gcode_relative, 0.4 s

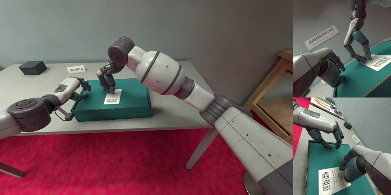R 745 143 108, -2 -2 -100, 65 76 -3, 4, tips 22 47 153, 30 71 155, 6 70 154. L 732 264 115, 64 -14 -76, -74 16 -65, 13, tips 21 -42 152, 30 -75 154, 6 -75 155. Base. Head -5 42. Camera 245 -8 492, 74 -7 -67, -9 -100 0

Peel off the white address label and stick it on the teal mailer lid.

T1 G91 G1 X6.7 Y-1.2 Z0.2 A0.0 B0.0 C0.0 S6.2
T1 M100 (index) -0.5 -1.2 0.2
T2 G91 G1 X0.0 Y0.0 Z0.0 A0.0 B0.0 C0.0 S28.6
